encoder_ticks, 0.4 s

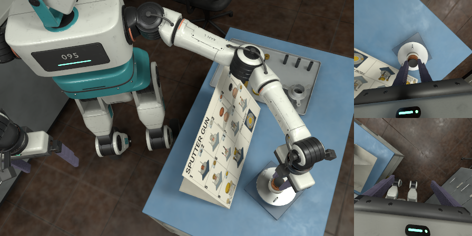R joints 117 24 -93 92 -65 97 -111, 433 -79 358, 0 0 -100, 0 -100 0, 128. L joints 67 60 -60 48 -100 90 89, 500 576 123, 2 -8 -100, 97 24 0, 32. Torso joints 336. Base. Camera 726 337 1127, -44 -6 -89, 9 99 -12
3380,2323,988,3098,1309,3150,784,128,2815,2735,1367,2599,911,3074,3062,32,336,0,0,2048

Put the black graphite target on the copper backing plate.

3380,2322,988,3096,1309,3151,784,128,2805,2731,1366,2592,913,3062,3059,43,336,0,0,2048
